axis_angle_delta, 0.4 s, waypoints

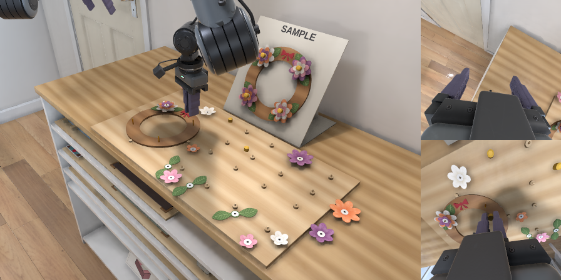R 238 -184 79, 0 1 -100, -46 -89 -1, 13. L 508 380 222, 45 0 -89, 0 -100 0, 94. Base. Camera -539 -684 612, 72 40 -57, 49 -87 0

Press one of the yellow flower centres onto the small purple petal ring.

right position: 3.7 8.9 -0.1; rotation: -0.77 0.63 -0.11 0.2; gripper: 1.0
left position: 0.0 0.0 0.0
base: 0.0 0.0 0.0
